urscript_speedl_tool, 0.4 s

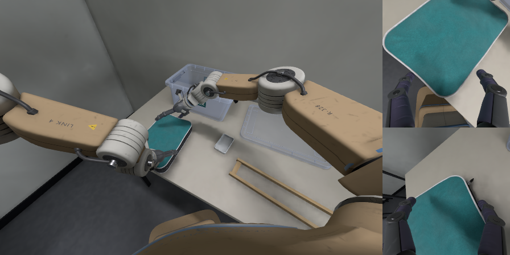R -114 461 480, -66 74 15, 66 48 57, 126, tips 0 -71 146, 0 74 145. L -133 483 261, 1 87 49, 94 -18 30, 126, tips 0 71 146, 0 -73 146. Base. Head -15 48. Camera 1321, 0 74 67, 100 0 0

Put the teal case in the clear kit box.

speedl(in_tool([0.039, -0.067, -0.074, 0.00, 0.00, 0.00]), a=5) # right
rq_move(9) # right
set_thumb([0.000, 0.000, 0.000]) # right
set_index([0.000, -0.009, 0.000]) # right
speedl(in_tool([0.062, 0.034, -0.081, 0.00, 0.00, 0.00]), a=5) # left
rq_move(9) # left
set_thumb([0.000, 0.000, 0.000]) # left
set_index([0.000, 0.011, 0.000]) # left
set_base([0.000, 0.001, 0.000])
set_head([0.00, 0.00])
